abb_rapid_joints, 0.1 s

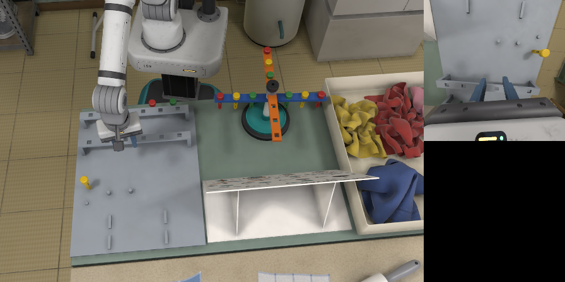R joints 0 24 100 1 56 -23, 586 0 137, 0 1 -100, 39 -92 -1, 37. Torso joints 470. Camera 1157 313 1208, -50 -6 -87, -13 99 1
MoveAbsJ [0.2,24.5,100.0,0.6,55.8,-23.5], vmax, fine, tool0;
g_MoveTo 36.5;
Set_torso [469.8];

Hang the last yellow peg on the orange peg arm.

MoveAbsJ [4.7,29.9,92.4,0.2,57.7,-27.8], vmax, fine, tool0;
